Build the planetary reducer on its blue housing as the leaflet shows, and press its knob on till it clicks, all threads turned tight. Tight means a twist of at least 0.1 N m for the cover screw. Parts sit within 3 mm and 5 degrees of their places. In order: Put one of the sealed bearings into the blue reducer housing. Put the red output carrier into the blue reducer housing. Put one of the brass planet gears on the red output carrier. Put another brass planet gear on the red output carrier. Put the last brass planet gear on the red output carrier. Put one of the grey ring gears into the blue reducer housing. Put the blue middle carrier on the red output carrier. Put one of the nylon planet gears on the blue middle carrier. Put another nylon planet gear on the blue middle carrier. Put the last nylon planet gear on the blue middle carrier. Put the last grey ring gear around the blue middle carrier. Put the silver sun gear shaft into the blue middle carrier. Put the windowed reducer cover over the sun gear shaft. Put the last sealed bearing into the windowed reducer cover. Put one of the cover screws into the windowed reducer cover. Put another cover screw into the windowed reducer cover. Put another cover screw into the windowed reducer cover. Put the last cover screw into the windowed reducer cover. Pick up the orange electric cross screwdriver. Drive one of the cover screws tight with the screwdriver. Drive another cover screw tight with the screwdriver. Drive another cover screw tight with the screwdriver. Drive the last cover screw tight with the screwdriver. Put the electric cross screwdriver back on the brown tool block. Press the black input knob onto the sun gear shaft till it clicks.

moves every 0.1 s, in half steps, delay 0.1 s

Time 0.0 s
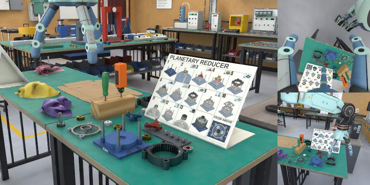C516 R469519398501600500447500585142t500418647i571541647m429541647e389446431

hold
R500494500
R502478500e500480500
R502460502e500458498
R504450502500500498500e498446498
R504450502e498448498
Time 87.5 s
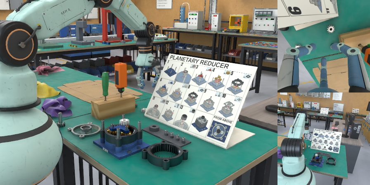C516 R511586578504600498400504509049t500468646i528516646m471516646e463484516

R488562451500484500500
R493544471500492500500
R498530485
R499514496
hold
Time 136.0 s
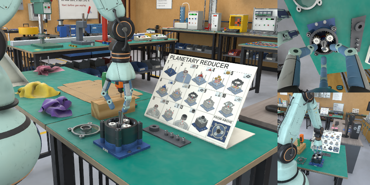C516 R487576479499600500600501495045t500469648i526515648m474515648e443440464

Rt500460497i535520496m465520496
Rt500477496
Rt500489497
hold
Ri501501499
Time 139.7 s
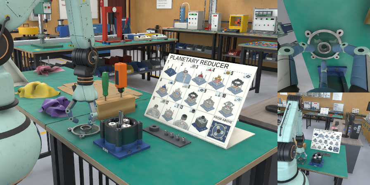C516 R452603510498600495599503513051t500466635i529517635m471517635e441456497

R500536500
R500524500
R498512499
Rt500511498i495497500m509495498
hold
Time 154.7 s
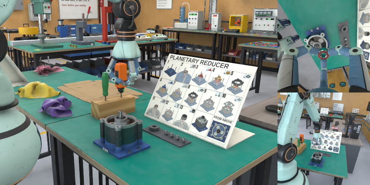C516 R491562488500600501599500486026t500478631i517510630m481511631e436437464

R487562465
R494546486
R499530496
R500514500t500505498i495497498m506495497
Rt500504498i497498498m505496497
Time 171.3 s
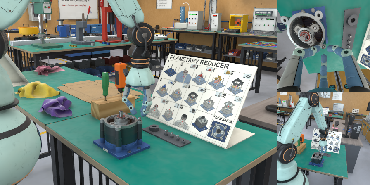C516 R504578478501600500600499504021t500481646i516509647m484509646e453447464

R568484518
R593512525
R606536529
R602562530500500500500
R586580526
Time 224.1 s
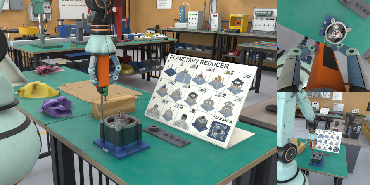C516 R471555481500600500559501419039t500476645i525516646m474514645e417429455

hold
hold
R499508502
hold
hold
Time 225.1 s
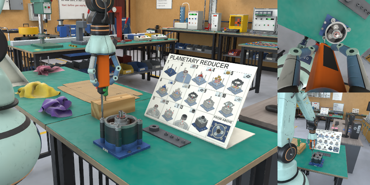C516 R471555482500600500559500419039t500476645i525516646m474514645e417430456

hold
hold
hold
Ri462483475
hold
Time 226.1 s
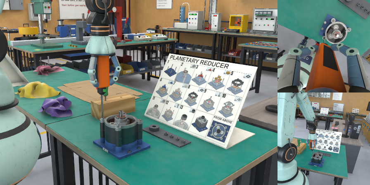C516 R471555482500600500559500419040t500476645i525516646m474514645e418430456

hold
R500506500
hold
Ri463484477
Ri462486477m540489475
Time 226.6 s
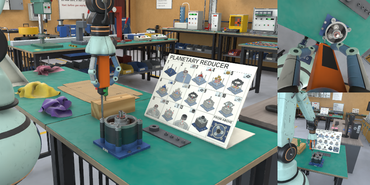C516 R471556481499600500559501420040t500476645i527513646m476517645e418430456

Ri460488477m540485473
Ri458491477m538483474
Ri456493477m536480474
Ri455495476m533478475
hold
Ri454497476m533477476
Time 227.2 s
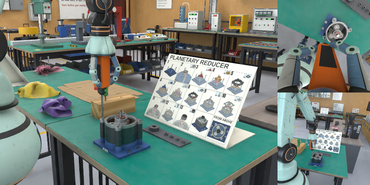C516 R471556481499600500560501420040t500476645i531509646m481521644e418430456

R502506501501502498500m533476475
R502504501501494498500i453498476m532476475
R502504501502486499500
R502502501502476499500i453498475m531476476
R500502500501468498500m530478479
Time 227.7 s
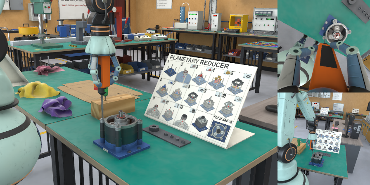C516 R471556481499600500568501426040t500476645i529511646m479519645e418430456

R500500500500464500500
R499498498500470500500i457494475m533481478
R499494498500480500500i457491474m536482477
R499482498500490500500i458489473
R501468498m537484477
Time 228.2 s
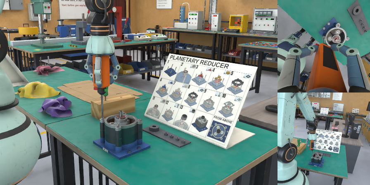C516 R471555481500600501584500446040t500476645i525516646m473514645e417430455

R506466493500504500500m537485478
R515478483499510502500
R529490471499520502500i459489474
R541498455498530499500
R548500447498534499500
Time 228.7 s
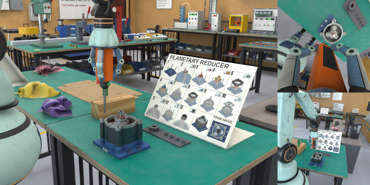C516 R476549476499600501578501438039t500476645i524516646m473514645e415429453

R546500446498532501500
R539498457498526499500
R527498470498518499500
R515498483498512499500m538486478
hold
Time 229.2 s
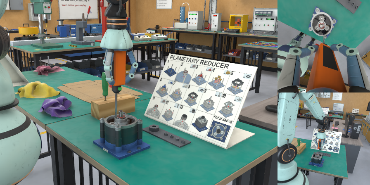C516 R485549465499600500561501421039t500476645i524516646m473514645e421430452

hold
hold
hold
hold
R502506501501500498500
R502512501m538486478
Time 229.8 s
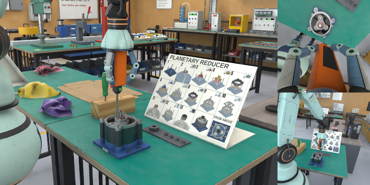C516 R486549465499600500560501420040t500476645i525516646m473514645e422430452

R502516501502500499500
R502518501
R500518500t500512495
R498514499m538487478
R500510500i460488474
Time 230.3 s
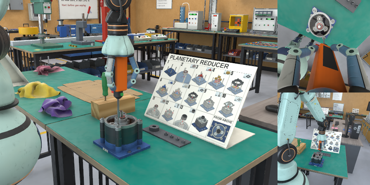C516 R486554465500600501560501420040t500476645i524516646m473515645e425431453

Ri460488475
hold
Ri460488474
hold
hold
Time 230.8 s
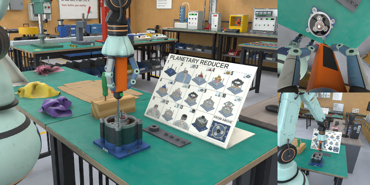C516 R486554465500600501560501420040t500476645i524515646m473515645e425431453

R500510500
hold
hold
R499510502
hold
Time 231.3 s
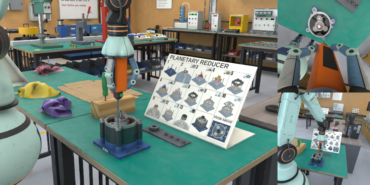C516 R486554464500600501560501420040t500476645i524515646m473515645e425431453

Rm539488477
hold
hold
R500510500
Ri460488475
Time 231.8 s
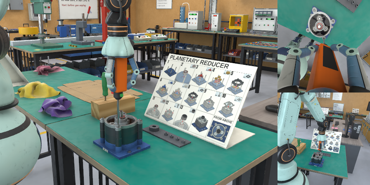C516 R486554465500600501560501420040t500476645i524516646m473515645e425431453

hold
hold
Rt499511495
Rt499511495
Rt499511495
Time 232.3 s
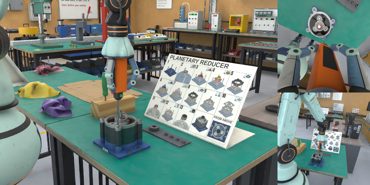C516 R486555465500600501560501420040t500476645i524515646m473515645e425431453

Rt499511495
R500508500t499511495
Rt499511495i460487474
Rt499511496i460487475
Rt499511496
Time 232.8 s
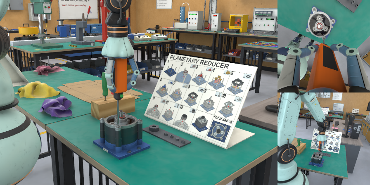C516 R486555464500600501560501420040t500476644i524515646m473515645e425431453

R499508502t499511495m539489477
Rt499511495
R500508500t499511495
Rt499511496
Rt499511496
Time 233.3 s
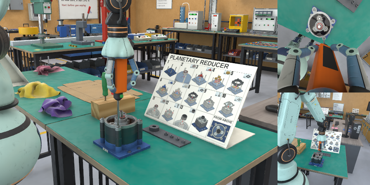C516 R486555465500600501560501420040t500476645i525515646m473515645e426431453

Rt499511496
R500508500t499511496
Rt499511496
Rt499511496
Rt499511495
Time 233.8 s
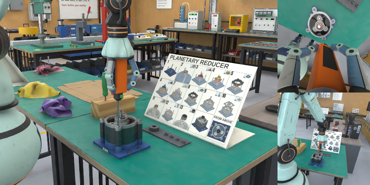C516 R486555464500600501560501420040t500476645i525515646m474515645e426431453

Rt499511495m540489477
R500508500t499511495i461487475
Rt499511496
Rt499511496
Rt499511495i460488475
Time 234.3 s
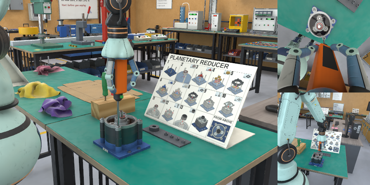C516 R486555464500600501560501420040t500476645i525515646m474516645e426432453

Rt499511495
Rt499511495
Rt499511496
Rt499511496i461489476
R501506502t499511496i460491476m539486477
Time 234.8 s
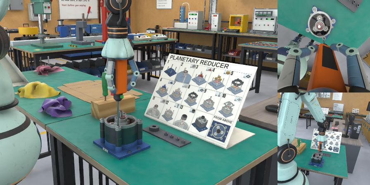C516 R486556464500600501561501421040t500476645i526514646m475517645e426432453

Rt499511495m539482474
Rt499511495m538479473
R503506503499502498500t499511495i457496476m535478475
R503506503501496498500t499512495m534478477
R501504502501490498500t499512495m534478476
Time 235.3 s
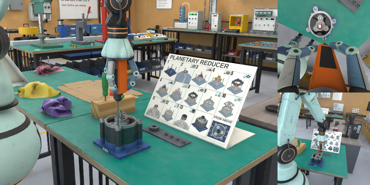C516 R486556464499600501562501422040t500476645i528510646m478521645e426432453

R502502501501484498500t499512495m534479477
R502498501501482498500
R499486502m534480478
R499470502t499513494
R499458502t499513494
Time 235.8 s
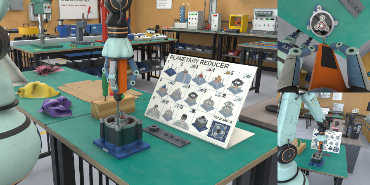C516 R486555465500600500572501430040t500476645i527513646m475517645e425431453

R500456508t499513494
R499456533i459493477
R498458560
R497466586500502500500
R496472607500504500500
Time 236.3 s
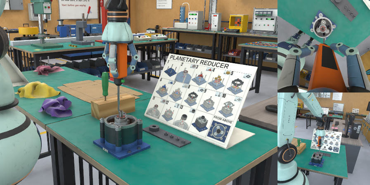C516 R486543472500600501572500430040t500476645i526513646m475517645e418429453

R496480615502504501500i460493477m535481478
R497488619502506501500
R498496620502510501500t499513494m536481477
R498504622502512501500t499513494
R497514624502510501500t499513494m536482477
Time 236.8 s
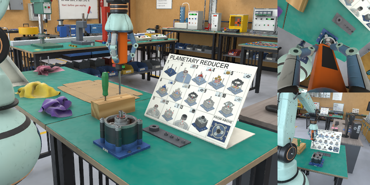C516 R485539502500600500568500426040t500476645i526514646m474516645e423432461

R495522623502510501500t499513494
R494524621502508501500t499513494
R495524619502508501500t499513494
R492524620504506499500t499513494
R493528618504506499500t499513494m536481477
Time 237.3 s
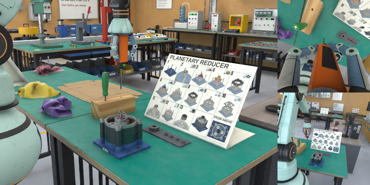C516 R484544535500600500561500421040t500476645i525514646m474516645e432441479

R494532614502506501500t499513494
R494536604502504501500t499513494
R496536584502504499500t499513494
R496534559t499513494i461493478
R497528532t499514494
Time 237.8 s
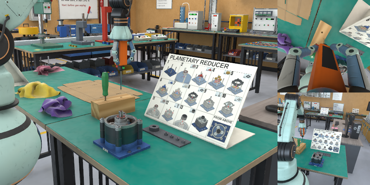C516 R483553564500600501557501418040t500476645i525514646m474515645e437455498

R500522515t499514494
Rt499513494
R500502500t499513494
Rt499513494
Rt499513494
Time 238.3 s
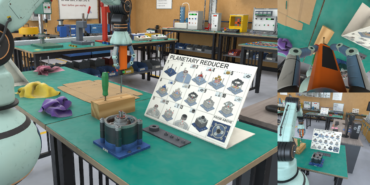C516 R483558568500600501557501418040t500476645i525514646m474515645e438459502

Rt499513494
Rt499513494
Rt499513494i462493478
Rt499513494
R501500498t499513494m536482477
R501506496t499513494
R500512494t499513494
R499516496t499513494
R499518498498500499500t499513494
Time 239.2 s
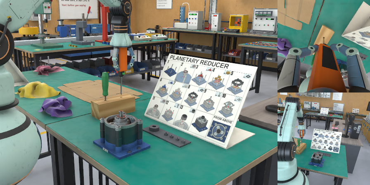C516 R483560568500600502557501418040t500476645i525514646m474515645e439459502

R501518498t499513495m537482477
R500514500t499513495i462493479
Rt499513495
Rt499513494
Rt499513494
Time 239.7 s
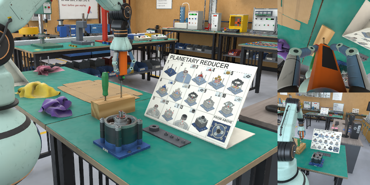C516 R483564567500600501557500418040t500476645i525514646m474515645e439461503

Rt499513494
R501500498t499513494
R501508498t499513494
R500518500t499513494i463493479
R500534500t499513494
R498554499t499513494m536482477
R498570499t500521489i467481479m534480480
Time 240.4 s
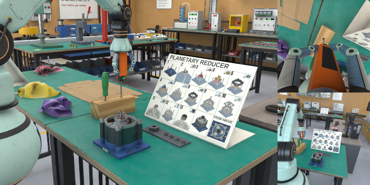C516 R483565567501600501557501418039t500476645i525514646m474516645e440462504

R501570502
R502526501i467482479
R501512498t500522488
Ri467484479
R500500500
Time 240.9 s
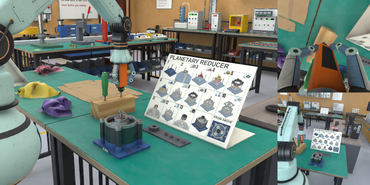C516 R483577567500600501557500418039t500476645i525512646m473515645e442467507

hold
hold
R500500500t500516492i475488487m525486487
Rt500505498i492496497m508496497
Rt500499500i501501500m499501500
Rt500497500i503502500m498501500
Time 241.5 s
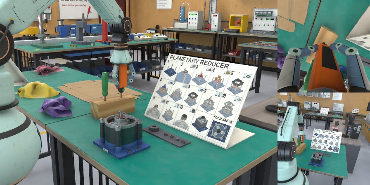C516 R483578567500600501557500418040t500475645i525513646m473515646e442467507

Rt500494500i504503500m496502500
Rt500481501i514509500m486508500
Ri512509500m487508500
Rt500488501m493505500
Ri503503500
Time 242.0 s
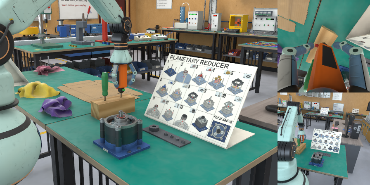C516 R483577567500600501557500418069t500458646i537520646m461522646e442467507

Rm501500501
hold
hold
R500490500
R500478500
R500458500
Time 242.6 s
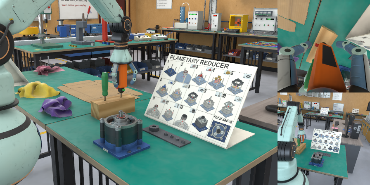C516 R483576567500600501557500418075t500455646i540523646m460523647e442467507

R500442500
R500424500
R500414500t500505500i495497500m505497499
R500412500i491495500
R504416501500500500500i496498500m504498500
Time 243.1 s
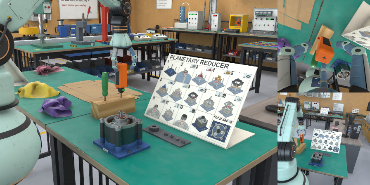C516 R483557567500600501557501418071t500457646i538522646m462522646e439459502

R515420506501500496500t500504500i496498500m504498500
R526424511501498490500t500504500i497498500m504498500
R531438515502496486500t500501500i500499500m501500500
R533450515502496486500t500506499i491495498m509495498
R526466511501496488500t500502500i499500500m502499500
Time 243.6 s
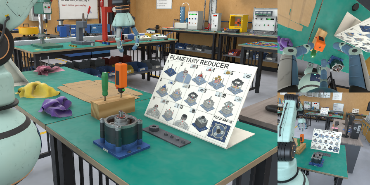C516 R488537570508600503558497419059t500462646i532518646m467519646e436454498

R518482509500498492500t500507499i491495498m508495498
R509492505t500499501i503502501m498501501
hold
hold
hold
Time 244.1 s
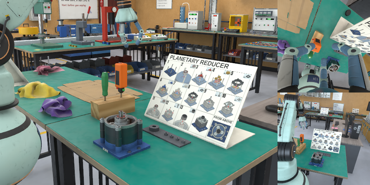C516 R492534571513599503559495420053t500465647i530517646m470517646e436455499

B501499500
B507495500
B517487500
R506502502 B528479500
B533475500
B532476500
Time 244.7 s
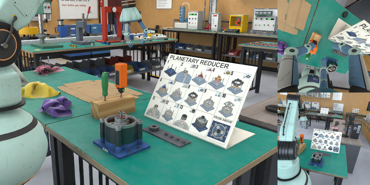C516 R497533571513599503559494420055t500464647i531518647m469518646e444455499

B525482500
B513491500
hold
hold
hold
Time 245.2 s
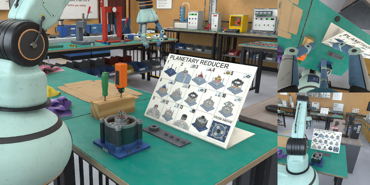C516 R514534573512599503559495420055t500464647i531518647m469518646e458455501

hold
hold
hold
hold
hold
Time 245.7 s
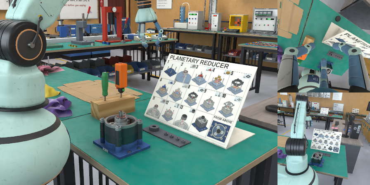C516 R513534573513599503559495420055t500464647i531518647m469518646e457455500

hold
R503506505501500496500
R508514510502498492500
R513526522501496488500
R518540534501496482500
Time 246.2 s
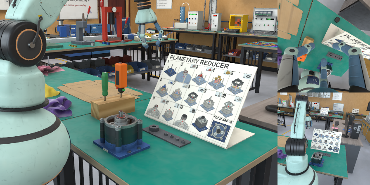C516 R514535574515599504559494420055t500464647i531518647m469518646e457455501

R524556548502496478500
R527568559505496474500
R529580568504496476500
R532586573502496476500
R536590572502496478500
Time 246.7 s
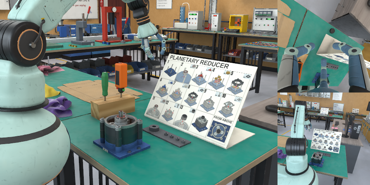C516 R521551587534594506560483422055t500464647i531518647m469518646e458467512

R542590567502494478500
R552590552502494478500
R561588535502492476500
R574576510501492473500
R583566485501492473500
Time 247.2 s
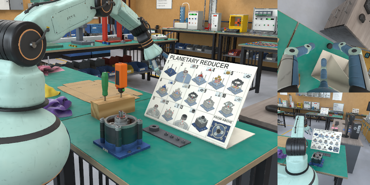C516 R535574603551585508559471425055t500464647i531518647m469518646e463495525

R586558465501492475500
R579552455500492477500
R561548459499494481500
R542544468499496487500
R524534482
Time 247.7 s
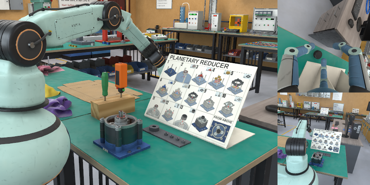C516 R555589594567573511557459429055t500464647i531518647m469518646e470505523

R511524491499498496500
R505512497
R501504498500500500500
R500500500
hold
